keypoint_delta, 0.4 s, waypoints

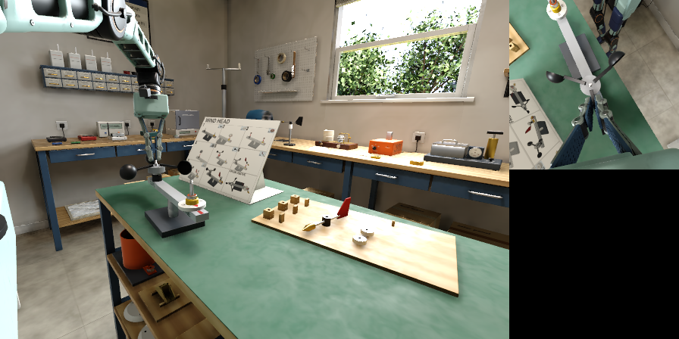R -306 137 741, 10 96 -25, -88 -3 -47, 7. Base. Camera 294, 1 23 97, 100 -2 0

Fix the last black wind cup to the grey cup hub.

R500510500494499497506499503 B500500500
